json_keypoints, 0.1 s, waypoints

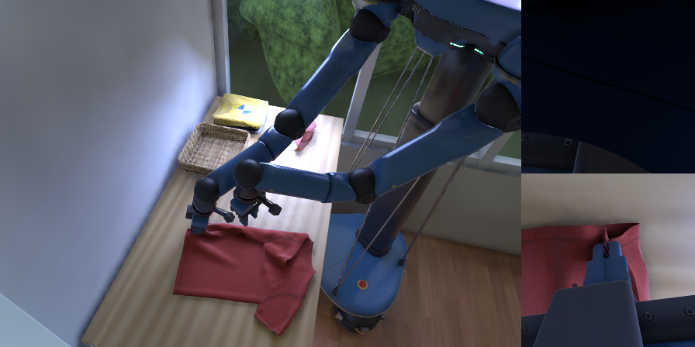R 707 -174 35, 18 -15 -97, -56 -83 3, 4. L 580 -57 158, -5 -8 -100, -97 -24 7, 29. Base. Camera 883 456 1036, -37 -55 -75, -85 52 3
{"right": {"points": [686.0, -156.0, 151.6, 714.1, -164.3, 34.6, 700.4, -184.4, 35.3]}, "left": {"points": [586.5, -47.6, 277.5, 556.5, -63.2, 159.8, 603.9, -51.5, 156.3]}, "base": [0.0, 0.0, 0.000]}

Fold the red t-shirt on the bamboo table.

{"right": {"points": [684.5, -150.8, 150.4, 718.6, -167.1, 36.0, 706.6, -184.3, 36.8]}, "left": {"points": [586.7, -47.6, 277.1, 556.8, -63.1, 159.4, 604.1, -51.4, 155.9]}}
